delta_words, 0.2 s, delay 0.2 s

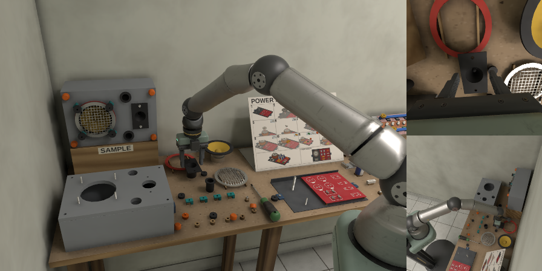R -21 610 980, 0 100 0, 95 0 30, 63. Base. Camera 670, 2 45 89, 100 -4 0

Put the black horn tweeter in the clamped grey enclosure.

R down 4 tipaway 0 open 1 B500500500
